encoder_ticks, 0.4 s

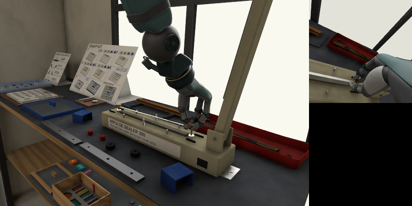R joints 105 37 113 -8 12, -63 -548 97, 12 -5 -99, -42 -91 0, 5, tips 15 36 124, 24 56 126, 6 55 125. Torso joints 700. Base. Camera -344 -80 310, 63 -72 -28, -75 -66 3
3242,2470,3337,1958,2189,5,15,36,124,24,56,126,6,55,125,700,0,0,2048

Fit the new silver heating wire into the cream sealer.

3240,2475,3329,1960,2174,0,16,53,118,22,46,122,6,49,123,700,0,0,2048
